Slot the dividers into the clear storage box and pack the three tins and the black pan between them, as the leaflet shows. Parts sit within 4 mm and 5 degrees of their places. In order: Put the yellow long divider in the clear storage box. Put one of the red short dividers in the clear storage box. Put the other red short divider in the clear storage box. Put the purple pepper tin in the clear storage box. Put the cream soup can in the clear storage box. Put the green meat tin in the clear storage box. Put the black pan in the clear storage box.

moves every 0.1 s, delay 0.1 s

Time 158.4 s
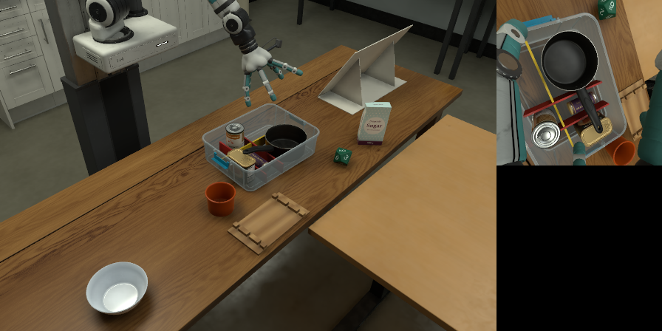C540 R521691580546587484454508411158t500410647i612463629m553573647r447573647l388464630e424563613

R524502481495493501500
R531502475493491501500
R535502470492489501500
R537500468491487501500
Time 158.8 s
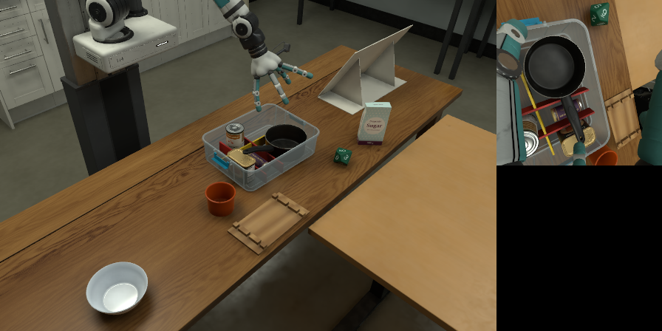C540 R530692573546587482463501407158t500410647i613463629m553573647r447573647l388464629e430568610

R535497468490486501500
R530494468490485502500
R522490471490485502500
R514487474490485502500
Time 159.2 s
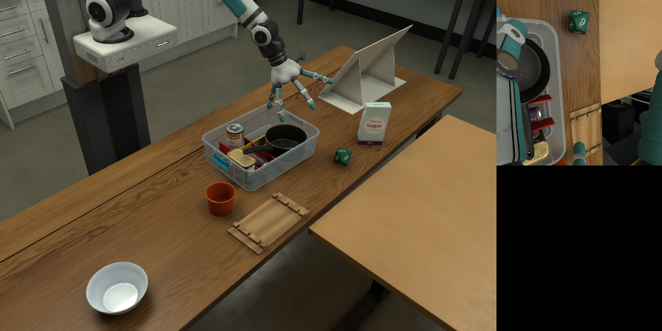C540 R546691559548586480483487402158t500410647i613463629m553573647r447573647l388464629e439578603

R504490478492485500500
R496497483496485499500
R490503487498485498500
R487507492500486496500
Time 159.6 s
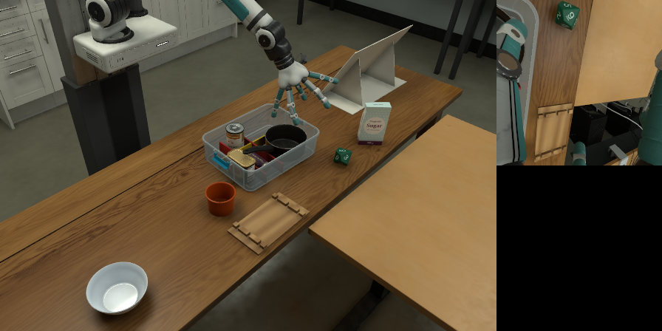C540 R549688550551584482505476403158t500410647i613463629m553573647r447573647l388464629e440580599

R486510494501488495500
R485511495502489495500
R484513496503488495500
R483515496503488494500
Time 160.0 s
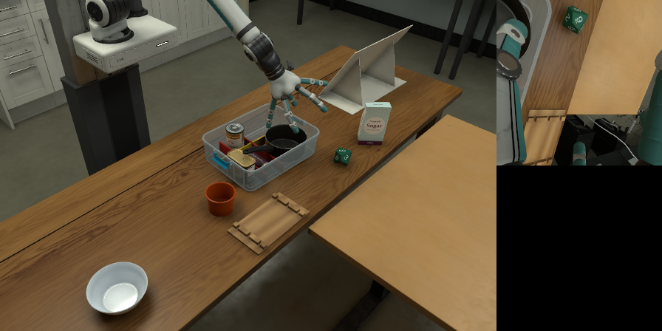C540 R544692547558581493521477405158t500410647i613463629m553573647r447573647l388464629e437581594

R483516497503489493500
R481518498503489492500
R483516499503490492500
R486512499502492493500
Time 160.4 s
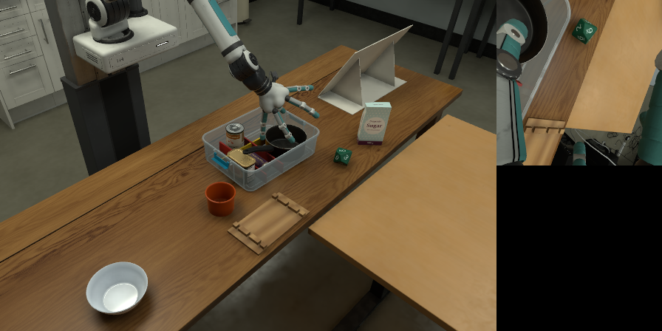C540 R538700546565575507534478409158t500410647i613463629m553573647r447573647l388464629e436584587

R492506499501495496500
R496502500501498498500
hold
hold
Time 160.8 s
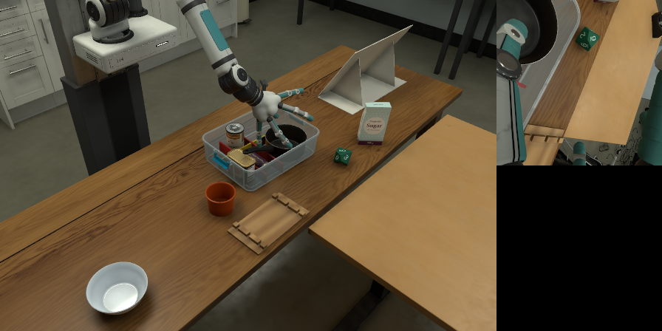C540 R534703546570571514540478411158t500410647i613463629m553573647r447573647l388464629e435586583

hold
hold
hold
hold
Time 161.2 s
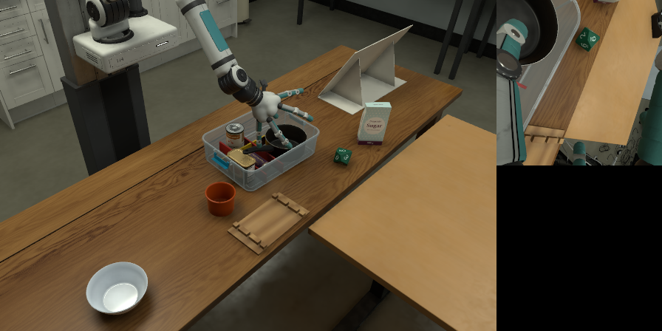C540 R534703546570571514540478411158t500410647i613463629m553573647r447573647l388464629e435586583

hold
hold
hold
hold
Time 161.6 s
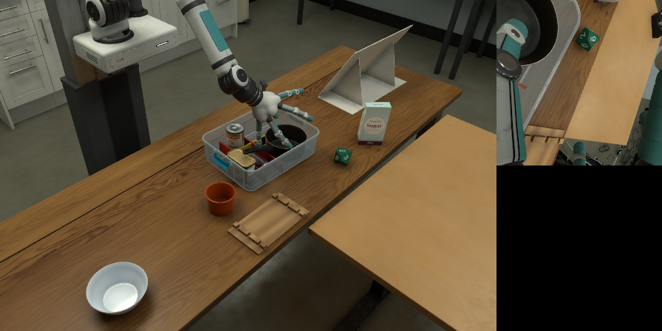C540 R534703546570571514540478411158t500410647i613463629m553573647r447573647l388464629e435586583

hold
hold
hold
hold
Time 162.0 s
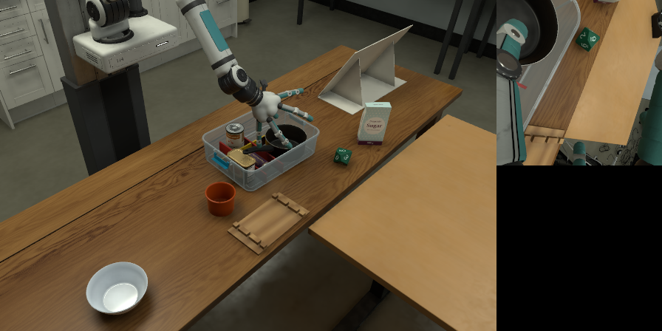C540 R534703546570571514540478411158t500410647i613463629m553573647r447573647l388464629e435586583

hold
hold
R498510500
R498522500
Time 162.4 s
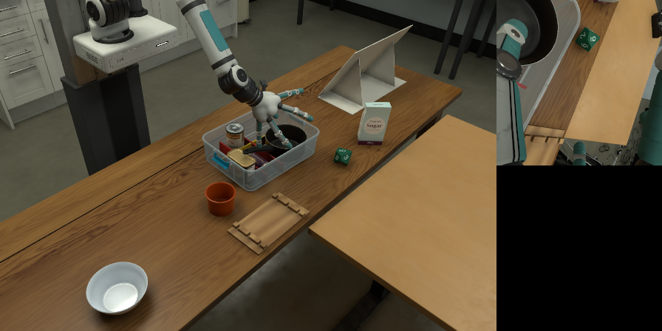C540 R534703546570571514540478411158t500410647i613463629m553573647r447573647l388464629e435586583

R498530500
R499530500
R498529500
R498526500
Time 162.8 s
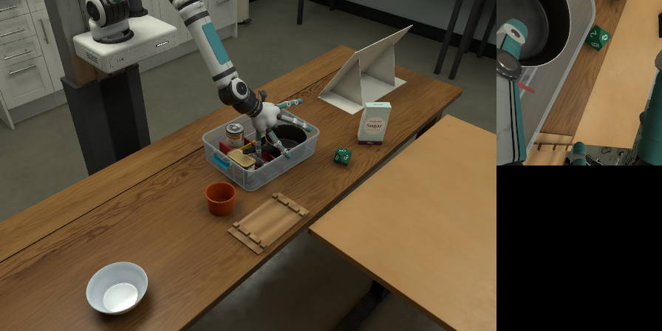C540 R534715546569571514540478411158t500410647i613463629m553573647r447573647l388464629e439593580

R498518500500501500500
R498511500
R499505501
R499502501
